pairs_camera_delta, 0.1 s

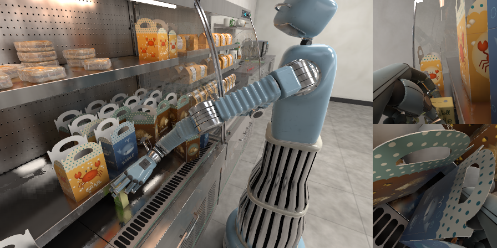R 99 71 1135, 42 86 29, -76 17 63, 71, tips 24 89 122, 26 177 117, 6 176 126, -10 63 73, -21 61 64. L -260 251 724, -59 74 33, 28 -20 94, 32, tips 16 -65 127, 26 -112 128, 7 -113 128, -9 -63 71, -20 -61 61. Camera 1354, 0 -90 -44

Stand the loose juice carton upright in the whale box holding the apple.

R: position x=+0 y=+5 z=+0 rotation rx=-0.2 ry=+0.6 rz=-0.1 grip=-15 thumb thumb_x=+1 thumb_y=+6 thumb_z=-3 index index_x=-1 index_y=-3 index_z=+3 middle middle_x=+0 middle_y=-3 middle_z=+1 ring ring_x=+0 ring_y=+0 ring_z=+0 little little_x=+0 little_y=+0 little_z=+0 | L: position x=+0 y=+0 z=+0 grip=-16 thumb thumb_x=+1 thumb_y=-7 thumb_z=-1 index index_x=-1 index_y=+4 index_z=-1 middle middle_x=-1 middle_y=+5 middle_z=-1 ring ring_x=+0 ring_y=+1 ring_z=-4 little little_x=+1 little_y=+0 little_z=-4
